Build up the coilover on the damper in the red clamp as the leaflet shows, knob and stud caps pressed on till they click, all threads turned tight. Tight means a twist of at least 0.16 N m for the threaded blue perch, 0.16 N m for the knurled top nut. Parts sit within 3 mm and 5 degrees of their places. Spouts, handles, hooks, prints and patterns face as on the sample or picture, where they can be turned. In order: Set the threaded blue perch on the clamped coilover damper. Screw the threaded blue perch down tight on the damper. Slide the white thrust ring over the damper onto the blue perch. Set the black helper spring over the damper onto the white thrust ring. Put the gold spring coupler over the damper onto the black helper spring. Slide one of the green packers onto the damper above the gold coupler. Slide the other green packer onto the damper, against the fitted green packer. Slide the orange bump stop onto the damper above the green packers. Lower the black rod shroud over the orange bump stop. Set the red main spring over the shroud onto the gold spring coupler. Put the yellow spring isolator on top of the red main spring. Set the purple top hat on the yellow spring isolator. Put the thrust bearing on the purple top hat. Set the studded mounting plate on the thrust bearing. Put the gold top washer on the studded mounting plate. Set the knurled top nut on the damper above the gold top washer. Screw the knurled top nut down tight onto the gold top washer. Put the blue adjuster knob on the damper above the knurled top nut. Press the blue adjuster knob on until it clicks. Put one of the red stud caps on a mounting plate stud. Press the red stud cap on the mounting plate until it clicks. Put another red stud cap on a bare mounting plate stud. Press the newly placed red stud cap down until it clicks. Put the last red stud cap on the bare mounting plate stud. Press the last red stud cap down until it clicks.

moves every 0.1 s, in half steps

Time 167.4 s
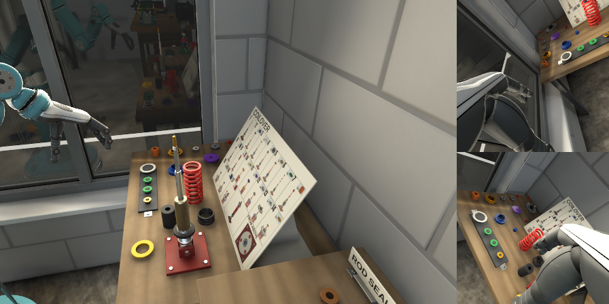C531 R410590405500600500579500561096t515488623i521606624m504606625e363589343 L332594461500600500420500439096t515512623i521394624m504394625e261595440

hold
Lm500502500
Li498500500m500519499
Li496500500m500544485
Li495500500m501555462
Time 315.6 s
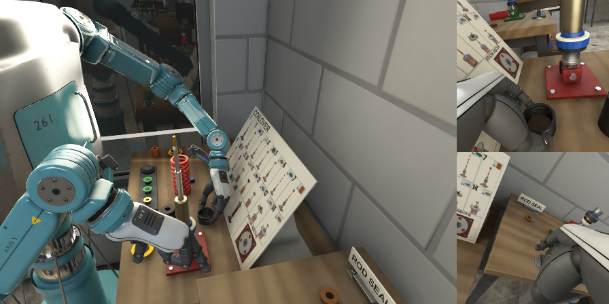C531 R476601332502599514599500484072t515488623i516605624m506544574e399601315 L483651415457585469442500581029t515484624i515425625m507456567e446576492

hold
L500488500m500500497
L500466500
L500442496
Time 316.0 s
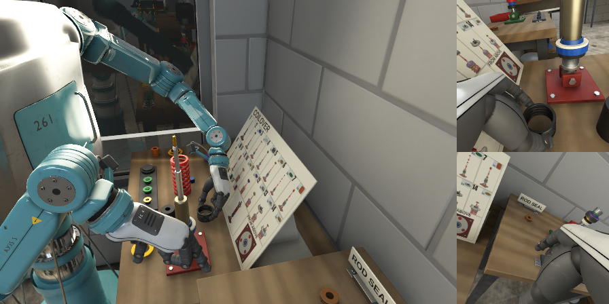C531 R476601332502599514599500484072t515488623i516605624m506544574e399601315 L483647415457585469442500581029t515484624i515425625m507456564e447574494

L497426492500504500500m500499498
L496412486500506500500
L496398480500508502500e522444520
L493392477500508502500e524442515
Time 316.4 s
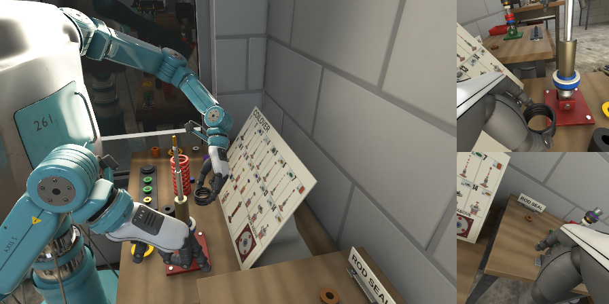C531 R476601332502599514599500484072t515488623i516605624m506544574e399601315 L482627412456585471445500584029t515484624i515425625m507455563e450564499

L491390477500510500500e519446512
L492390479498510500500e517452508
L494390479498508500500e519452504
L493392477500508502500
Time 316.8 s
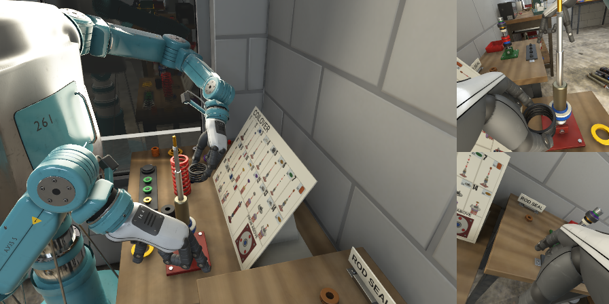C531 R476601332502599514599500484072t515488623i516605624m506544574e399602315 L480607408455585473450500587029t515484624i515425625m507455563e454553501

L493392477500510502500
L493390477500510500500
L495390474500508500500
L501392472498508500500e524452477
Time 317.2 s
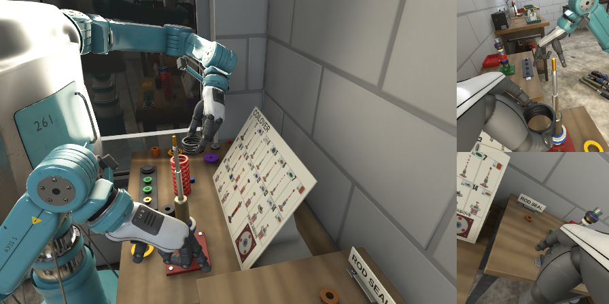C531 R476601332502599514599500484072t515488623i516605624m506544574e399602315 L479581402453585477456500590029t515484624i515425625m507455563e458544499

L506394467498506502500e527450471
L505398459500504502500e528452463
L500406450500504500500e529456454
L483428441e523462457
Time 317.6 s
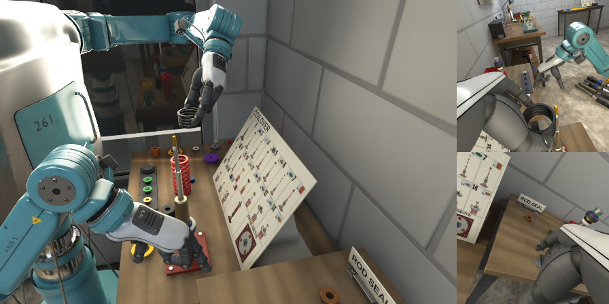C531 R476601332502599514599500484072t515488623i516605624m506544574e399602315 L480562395452585479459500591029t515484624i515425625m507455563e464534492

L461466436500498500500e516474466
L458500444500494500500
L474524467
L491526489
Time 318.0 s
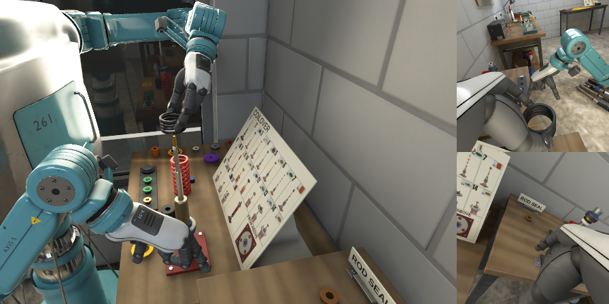C531 R476601332502599514599500484072t515488623i516605624m506544574e398601315 L472561384452585478457500590029t515484624i515425625m507455563e466531486

L498516498
hold
hold
hold
L502504502498500502500
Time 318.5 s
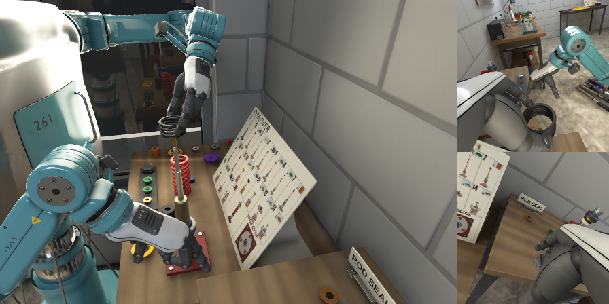C531 R476601332502599514599500484072t515488623i516605624m506544574e399601315 L472562384452585478457500590029t515484624i515425625m507455563e466532486

L502510502498500504500
L502524500500500504500
L502538500
L500556500
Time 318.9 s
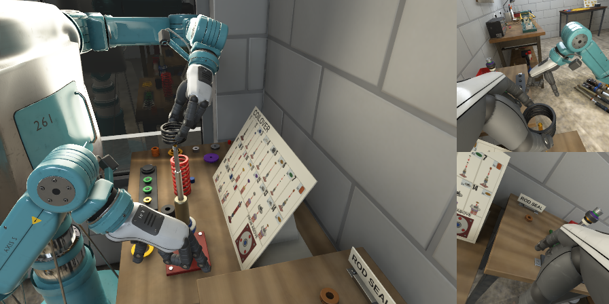C531 R476601332502599514599500484072t515488623i516605624m506544574e399601315 L473567384450584477457499590029t515484624i515425625m507455563e466535486

L500570500
L500580500e496536500
L500580500e496536498
L500580500e494538499
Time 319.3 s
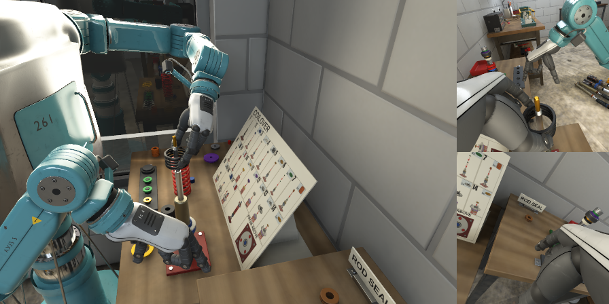C531 R476601332502599514599500484072t515488623i516605624m506544574e399601315 L473583384450584477457499590029t515484624i515425625m507455563e465543486

L500580500e494540497
L500580500e493540495
L500580502e491540493
L500578500e491540491
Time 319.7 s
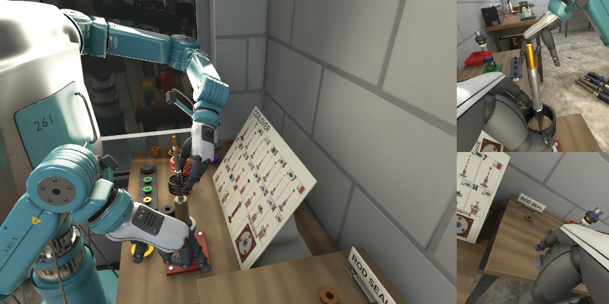C531 R476601332502599514599500484072t515488623i516605624m506544574e399601315 L473600384450584477457499590029t515484624i515425625m507455563e464551484

L500578500e491540489
L500580500e488542487
L500576500e488540487
L500562500e491534489
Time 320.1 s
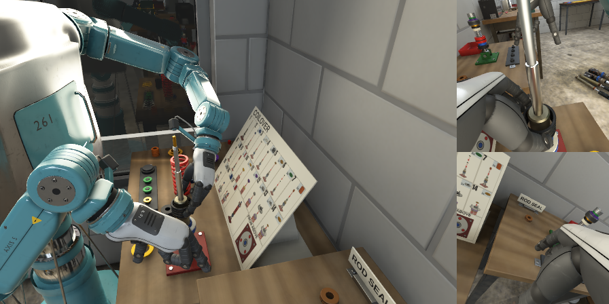C531 R476601332502599514599500484072t515488623i516605624m506544574e399601315 L473617384450584477457499591029t515484624i515425625m507455563e462560482

L500546500e493526491
L500532500e493516493
L500522500t501488498i501512498e495510494
L500510500t500496500i500504500
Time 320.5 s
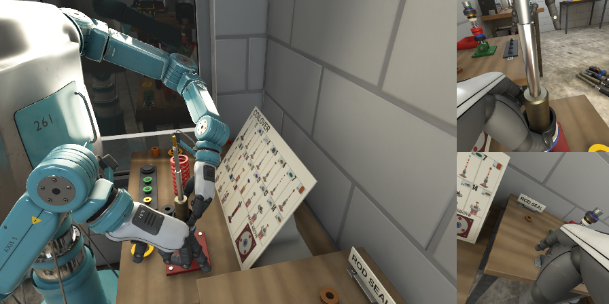C531 R476601332502599514599500484072t515488623i516605624m506544574e399601315 L473624384450584477457499590029t515484624i515425625m507455563e460564480

L500504500t500501500i500499500
Lt500501500i500499500
Lt500502500i500498500
Lt500502500i500498500
Lt500505500i500494500m500501502
Li500494500m500501506
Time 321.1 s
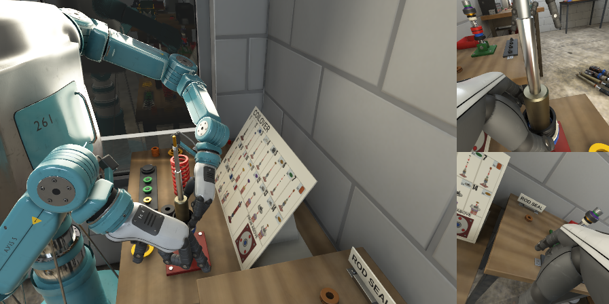C531 R476601332502599514599500484072t515488623i516605624m506544574e399601315 L473625384450584477457499590034t515487624i515422625m507455563e460565480

Lt500503500
Lm500500506
Lm500500506
hold
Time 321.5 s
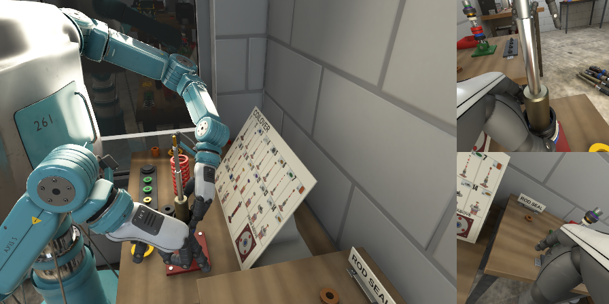C531 R476601332502599514599500484072t515488623i516605624m506544574e399601315 L473625384450584477457499590040t515491624i515416625m507456571e460565480

Lt500499500
Lm499500502
hold
Lm500500501
L506490503
L517472508
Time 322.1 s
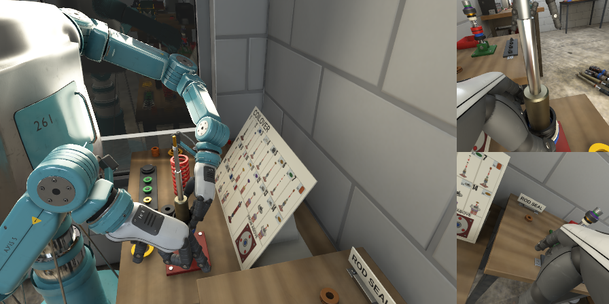C531 R476601332502599514599500484072t515488623i516605624m506544574e399601315 L473624384450584477457499590039t515490624i515416625m506456574e460564480

L528452515
L537438522
L531446541500506500500t500506500i500494500
L514468569500514500500t500507500i500493500
